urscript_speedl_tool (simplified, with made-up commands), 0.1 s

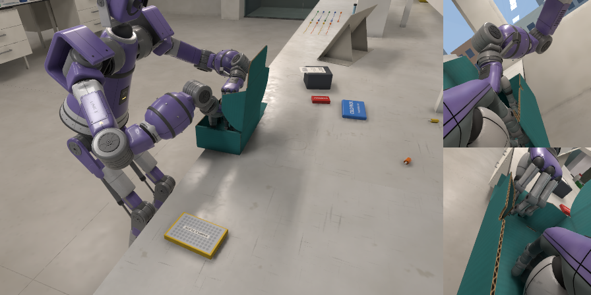R -8 561 936, 10 99 -6, 63 -2 78, 40, tips 15 19 124, 21 74 126, 4 74 125, -13 75 122. L 2 535 1068, -16 90 -40, 25 43 87, 0, tips 13 -43 122, 22 -49 125, 4 -50 125, -12 -51 121. Base. Camera 1479, -1 55 83, 100 2 0

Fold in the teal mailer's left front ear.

right: speedl(in_tool([0.000, 0.000, 0.000, 0.00, 0.00, 0.00]), a=5)
right: rq_move(143)
right: set_thumb([0.000, 0.000, 0.000])
right: set_index([0.000, 0.000, 0.000])
right: set_middle([0.000, 0.000, 0.000])
right: set_ring([0.000, 0.000, 0.000])
left: speedl(in_tool([-0.063, 0.111, -0.056, 0.61, -0.26, -0.21]), a=5)
left: rq_move(255)
left: set_thumb([0.000, 0.000, 0.000])
left: set_index([0.000, 0.000, 0.000])
left: set_middle([0.000, 0.000, 0.000])
left: set_ring([0.000, 0.000, 0.000])
set_base([0.000, 0.000, 0.00])
